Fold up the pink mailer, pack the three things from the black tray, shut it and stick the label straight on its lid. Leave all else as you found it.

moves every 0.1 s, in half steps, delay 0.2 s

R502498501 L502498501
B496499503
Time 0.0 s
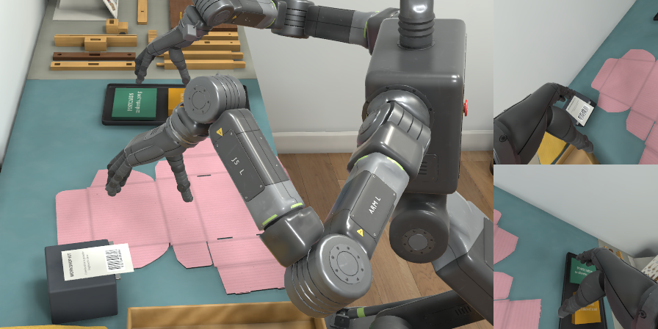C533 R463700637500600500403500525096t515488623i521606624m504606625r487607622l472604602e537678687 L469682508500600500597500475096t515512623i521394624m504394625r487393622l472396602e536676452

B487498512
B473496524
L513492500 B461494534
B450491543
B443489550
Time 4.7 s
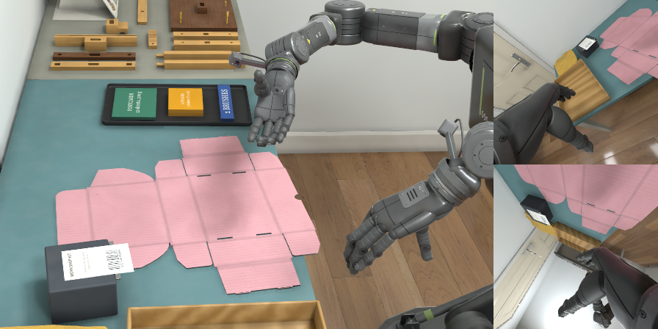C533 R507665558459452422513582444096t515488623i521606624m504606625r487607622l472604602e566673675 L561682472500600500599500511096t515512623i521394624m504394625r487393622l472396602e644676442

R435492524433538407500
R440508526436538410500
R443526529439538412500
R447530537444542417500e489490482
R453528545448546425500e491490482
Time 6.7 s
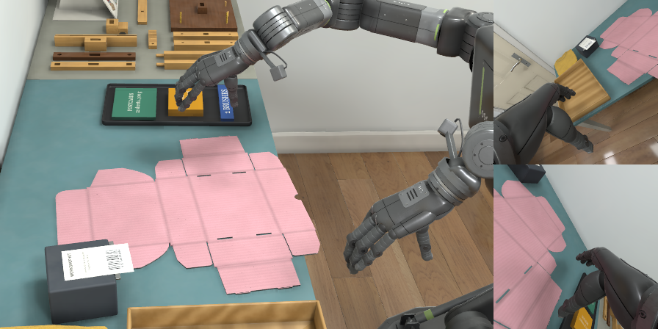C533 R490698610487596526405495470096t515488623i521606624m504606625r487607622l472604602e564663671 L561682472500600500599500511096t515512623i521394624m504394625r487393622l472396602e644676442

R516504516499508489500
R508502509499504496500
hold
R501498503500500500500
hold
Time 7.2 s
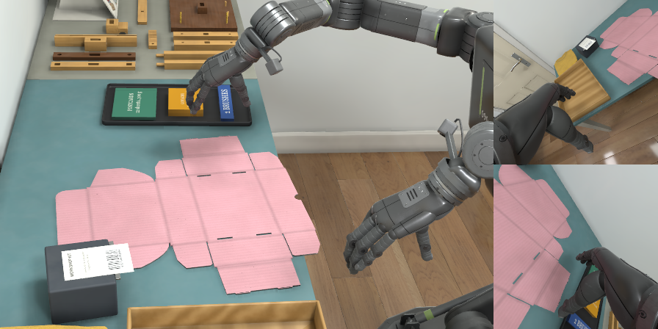C533 R495700614499597525403505478096t515488623i521606624m504606625r487607622l472604602e564663672 L561682471500600500599500511096t515512623i521394624m504394625r487393622l472396602e644676442

hold
hold
hold
R503496503
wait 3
Lt501500500i500499500
Lt524485503i501491496m500495499r500499500
Lt552455494i502480490m500483497r499490497l499497498
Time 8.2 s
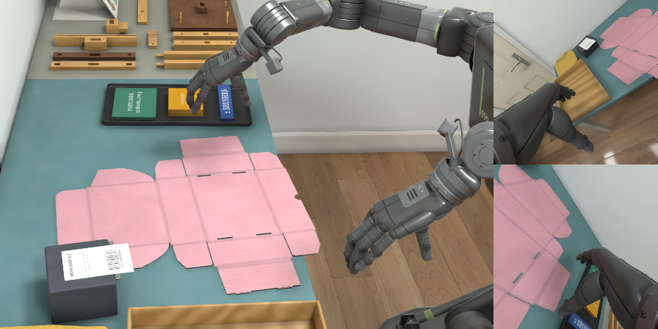C533 R495700615499597525403505478096t515488623i521606624m504606625r487607622l472604602e564663673 L561682472500600500599500511096t515512623i521394624m504394625r487393622l472396602e644676442

Lt557427475i505465476m500470490r498479491l496495496
Lt527413457i505469475m500464481r496475486l491488490
Lt492429459i503484485m500473482r496476482l489482483
Lt479460476i501495494
Lt484484491i500498497m501494494r499491491l496493492
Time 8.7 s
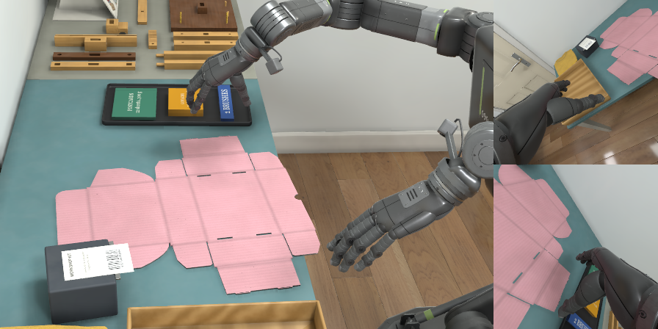C533 R495700615499597525403505478096t515488623i521606624m504606625r487607622l472604602e564663673 L561682472500600500599500511044t575414584i526357599m504352608r484365607l464385594e644676442

Lt490494498i500499499l499497496
R502500501 L498504512
R502510501 L482526540499498502500t496498500r500499499
R501520503 L467548567499496504500t498499499
R501524504 L460556579499496504500
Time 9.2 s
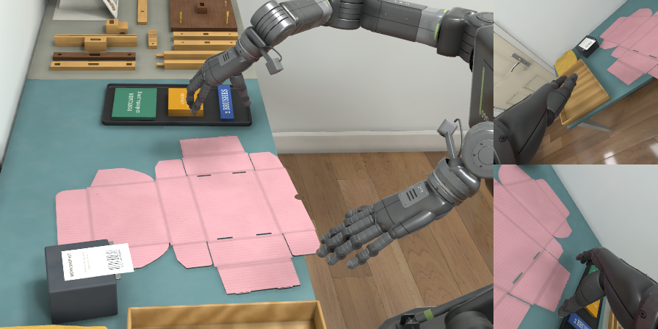C533 R495701614499597525403505478096t515488623i521606624m504606625r487607622l472604602e564664672 L560685475500600500599500511031t556397576i526356597m505346602r482356598l461379587e641677443

R501524503 L460554579499496504500t500499499
R504522501 L461554577499496504500
R504522501 L463554578501496504500
R503522503 L463556578501496503500
R502522501 L461554577499496504500
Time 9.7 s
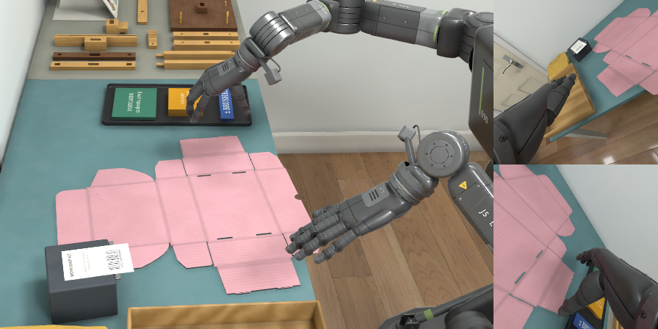C533 R495707615499597525403505478096t515488623i521606624m504606625r487607622l472604602e565667673 L549699493497600499599503515030t556396575i526356597m505346602r482355598l461378587e623692451

R502522501 L461556577499496504500t501500500
R502524501 L461556577499496504500
R502522501 L461556577499496504500t499500500
R502522501 L461554577499496504500t497499500
R502522501 L461556576501496504500
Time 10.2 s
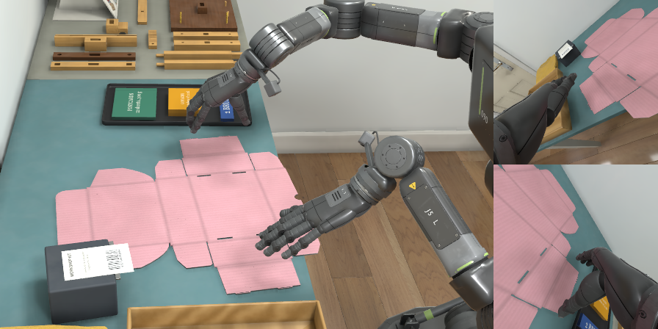C533 R495714615499597525403505478096t515488623i521606624m504606625r487607622l472604602e565670673 L537716515495600498598506519030t557397574i526356597m505346602r482355598l460378587e608705466

R502522501 L461556576501496504500t499499500
R502522501498500499500 L461556577501496504500t501500500
R502520501 L466548569
R502510501 L482528540499498502500t501500500
Lt502501500
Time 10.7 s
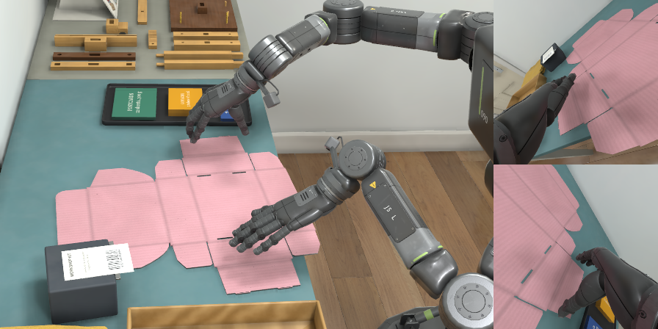C533 R495720615500597524403505478096t515488623i521606624m504606625r487607622l472604602e565673673 L527730534492600498597508522029t555396574i526356597m505346602r482355598l460378587e598714483

Lt499500500
R503496499
Lt499500500
Ll499498497
hold
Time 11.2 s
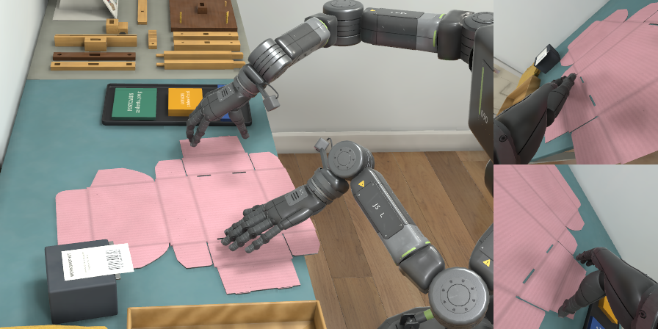C533 R495721615500597524403505478096t515488623i521606624m504606625r487607622l472604602e565674673 L525732537492600498597509523030t555396574i526356597m505346602r482355598l460378587e598714484

L503496499
Ll500498498
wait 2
R503522499 L503522499l500499498
R503544499 L503544499
R503544499 L503544499
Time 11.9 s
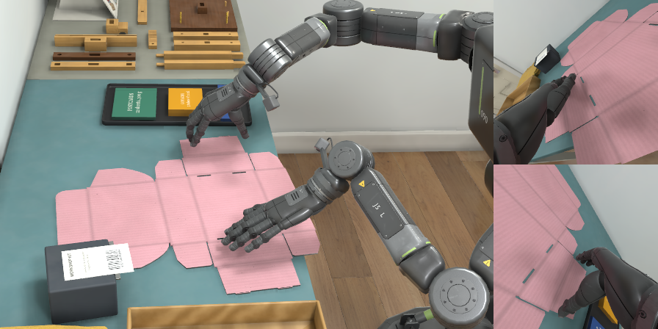C533 R495721615500597524403505478096t515488623i521606624m504606625r487607622l472604602e565674673 L525732537491600498597509523030t555396574i526356597m505346602r482355598l460376585e598715484

R502526501 L500526500l500499499e508504496
R502520501 L500520500
R506518500500502500500 L504518499
R533512503500506500500 L522516497501504498500i500503503m500503503l499498498
R563512507501508498500e516502527 L539512497501510496500i500503503
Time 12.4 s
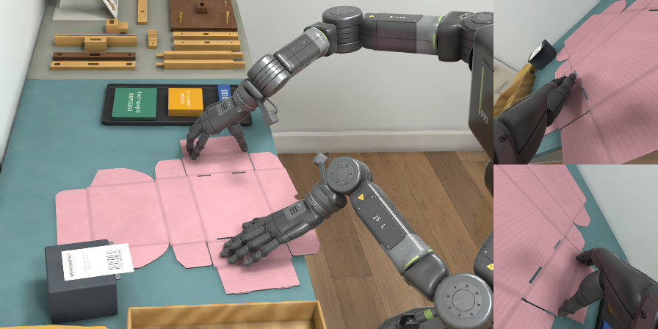C533 R495730615499597524403505478096t515488623i521606624m504606625r487607622l472604602e566678673 L525740537490599497597510523031t555396574i526356597m504344599r482355597l460377585e601717483

R587510511501510496500e522500535 L554508497501512496500i500502502m499504505
R597508512502512494500i501496501m501495501e522502533 L561508500500512494500i500502501r500502503
R591508512502512494500i501496502m501494502e520506528 L559506499500512494500
R577508510502512494500i501495502m501493502e516506522 L549506500500510494500i500502502m500505507
R549508506m501493502 L530506500i501500501m500506508r500503503
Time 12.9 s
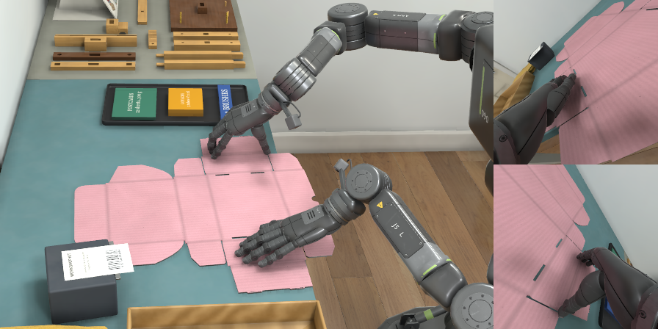C533 R513731617499597524401502486096t515488623i521609623m503610624r487607622l472604602e571679681 L536741536489599498598512515032t555396574i527355595m504343597r482353596l460376585e609718476

Ri501494502m501492502 Lm500507509
L506506500i500502503
Rm501492502 Li500503504m500508509r500503503
Ri500495502 L506508500i500503503m500508509r500503504
R516510503m501492501 L513510500503502492500i500503503m500508509r500503504
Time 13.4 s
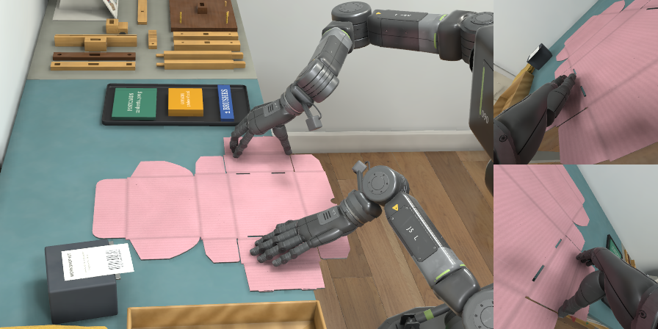C533 R520731617500597524400502490096t515488623i521607624m504608625r487607622l472604602e572679683 L540741536488599498599512511032t555396574i527355596m504343598r482354596l460376585e611718475

R522512503500502494500i500494502m501491501 L516514501m500510510
R520512505 L515514501i500503503m500510511r499503503
Lm500512512r499503502
Lm500511512r500503503
Rm501493502 Li500503504m500512512r500504504
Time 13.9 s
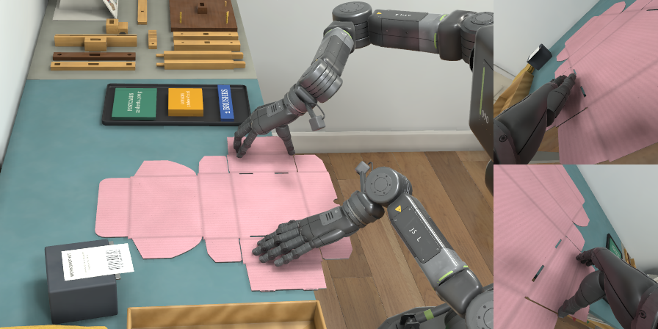C533 R522731618499597524400502491096t515488623i521606624m504606625r487607622l472604602e573679684 L542741536488599499599512510031t555396574i527356596m504344598r482354596l460376585e612718474

R505504504t500502501i500491502m501492501r500497500l500498501 L508510501
R497472508494500492500t500504501m500493500r500495500l500497502 L510488501m500512513r500504505
R488438511486498493500t500507501i500492501m500495500r500493500l500495503 L509468503499502491500i500503503r500505505
R471432516473494497500t500507501i500495500m500495500l500494503 L514456509499508491500m500512512r500502502
R461450521466492499500i500497500m500495500r500495500l500497502 L520456515499512491500i500498498r500498497
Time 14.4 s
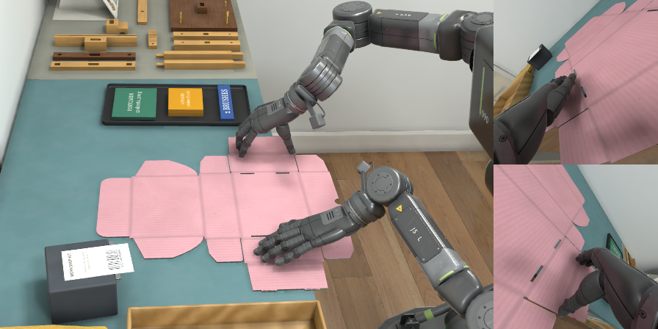C533 R521727618502598521401504491093t515490624i521598626m504599625r488602622l472602604e574677686 L542739536489599499599511510028t555396574i527358599m504348604r482358600l460376585e611717474

R455468525462492500500i500497500r500495500l500497501 L525470519500516494500i500497497m500495496r500496496
R454474524462494500500t500504500i500497500m500497500r500495500l501497501 L526484522500520494500m500491492
R452478522461494502500t500502500i500499500m500499500r500496500l500497501e527496526 L526490522498520493500m500492492
R453478520461492502500t500510501i500493500m500495500r500496500l500499500 L524490521498520495500m500496495e490490499
R452478522461492502500t500500499i500498500m500497500 L524492521498520495500
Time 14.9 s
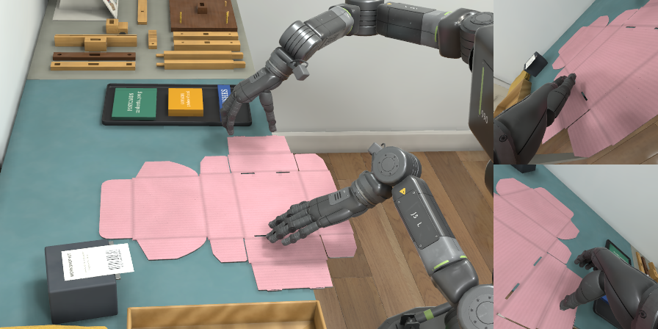C533 R509716623503599486402500482079t515499625i521593626m504593625r488594622l473591608e582675695 L549732542495600499600505495028t555396574i527357597m504349605r482355597l460376585e607715475

R454476522461494502500t500499499i500498500m500497500r500497500l499501500 L524492521498520495500m500499498
R455480520462494500500t500498499 L524494523500520494500m500499499
R455482520462496500500t500503500i500498500m500498500r500498500l499501500 L522492522499520496500
R457486515461500495500 L520492522499520496500
R462488512463502491500t500503500m500498500r500498500l500499500 L520492522498520495500
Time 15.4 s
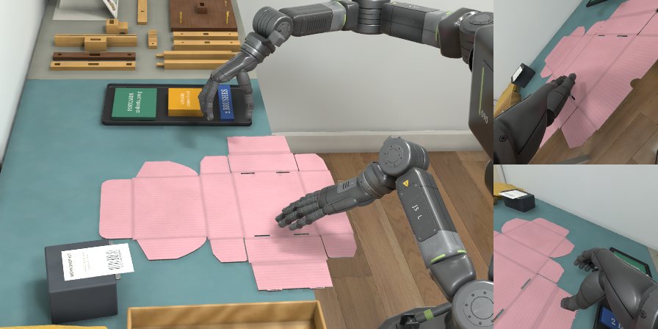C533 R496710627505588453403494478072t515502625i521589626m504589625r488589622l472590609e584678696 L554730548499600497597500476030t555396574i527357597m504346602r482355597l460376585e605713475

R468494506464506488500t500503500 L520492522498520495500
R472498503466510482500t500507500i500496500m500498500 L522490522500520494500
R477502500469512479500t501521499i500489500m500494500r500499500 L520490522500520494500
R479500499472512478500t500501500i500499500m500499500l500499500 L518492523498520495500
R483504494474514476500 L518492523498520495500
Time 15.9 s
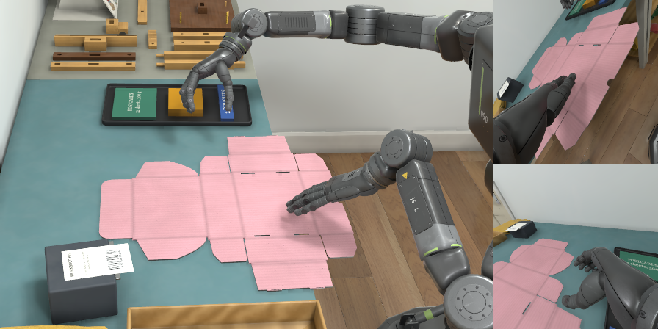C533 R487709629511570429401499484062t515509625i521585626m504587625r488588622l472589609e580683690 L559728553503600496592495460030t555396574i527357597m504346602r482355597l460376585e601712478

R484506492477514475500t499493500i500503500m500499500r500497500l500497500 L516492522499520496500
R486506491477514473500t500496500i500502500m500501500r500499500l500500501 L516492522499520496500
R486504491476516473500i500501500m500501500 L517492525498520495500
R488504492477516473500t500499500m500501500 L515492524498518495500
R488506492477516473500t500498500i500501500 L515492524499518496500
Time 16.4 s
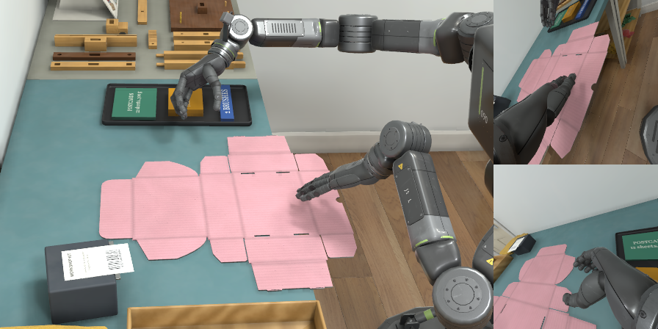C533 R483710627515548413402520494061t515509625i521585626m504585625r488586622l472588609e576686685 L563727560507600493582490444030t555396574i527357597m504346602r482355597l460376585e596711482

R488504492477516473500t500505500i500498500m500498500 L514500522499518496500
R489504490477516473500t500500499i500499500m500499500r500499500l500499500 L511508518499516496500
R489502490477514473500t500504500i500498500m500498500 L506520513499510497500
R489504490478514471500t500499500i500500499m499500500e488498485 L505528504501504498500
R487502489480516472500e488498485 L503526499
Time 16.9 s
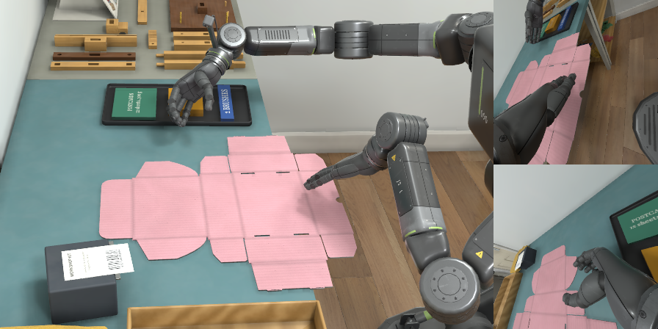C533 R479711624511525404410544501059t515510624i521585626m504585625r488586622l472587610e574689681 L566727566510599490572486432030t555396574i527357597m504346602r482355597l460376585e594712486

R487500489479516474500e491502484 L501520498
R486500491477516473500 L501514498
R486502491478516471500i500499501m501500500r500499500l500499500 L503510499
R484502490478516471500 L503510499
R484500490477514473500i500499500 L503510499
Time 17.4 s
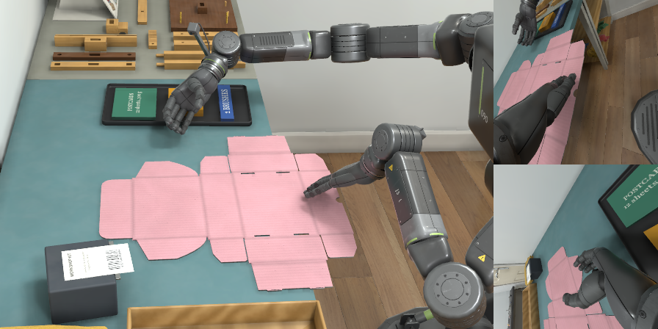C533 R474711622501503400425566502060t515510625i521584625m503584625r488585622l472587610e572689677 L566733566510599490571486431030t555396574i527357597m504346601r482355597l460376585e597714484

R484500490477514473500t500504500i500497500m500498500 L503512499
R484500492477516473500t500501500i500499500m500499500r500499500 L501510498
R482500490477516473500t500504500i500497500m500498500 L501510498m500502502
R484500492479514474500t500499500i500501500m499500500 L503510499
R491498495487508483500 Lm500502502
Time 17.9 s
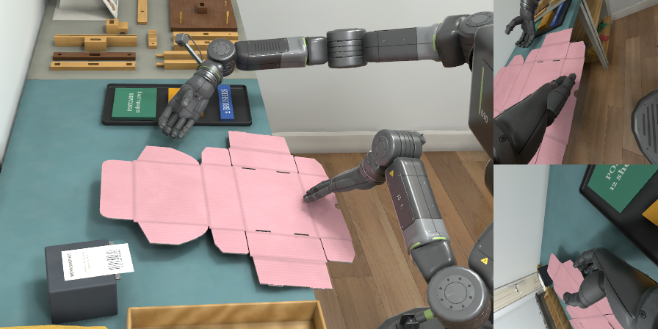C533 R469711620485484402444583495056t515512625i521582626m504583625r488584622l472586610e569690672 L566736566510599491571487431030t555396574i527357597m504346601r482355597l460376585e599715484

R499498497 L503502499
Lm501502503
Rm501500500
hold
hold
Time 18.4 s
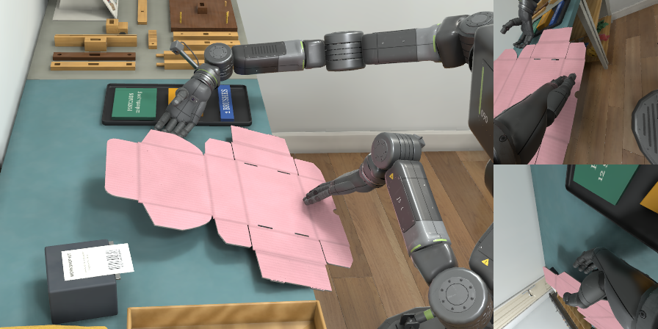C533 R467711619478479405453588491057t515511625i521583626m503583625r488584622l472586610e568690670 L566737566510599491571487431030t555396574i527357597m504346601r482355597l460376585e599715484

R503496497 Lm500501502
hold
R503496497 Lm500501500
Lm500501501
hold
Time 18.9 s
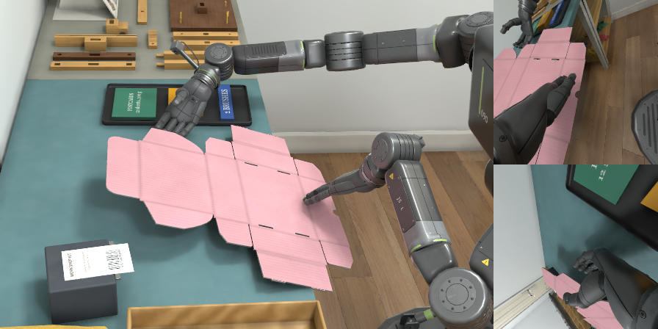C533 R467711619478479405453588491057t515511625i521583626m504583625r488584622l472586610e568691671 L566737566510599491571486431030t555396574i527357597m504346602r482355597l460376585e599715484

Lm500503503
R505500480
R507504448
R510504423
R508500414e496506488
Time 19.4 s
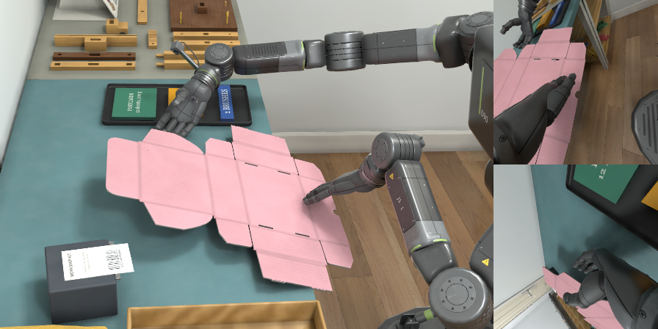C533 R467712616478479405453588491057t515511625i521583626m504583625r488584622l472586610e569692670 L566737566510599491571487431030t555396574i527357597m505347602r482355597l460376585e599715484

R510498415e493500485 Lm500503503
R510496417
R508496435 L502490501500498500500m500503504
R505498466 L501474503501492503500m499503504
L494462506504488506500m499502502
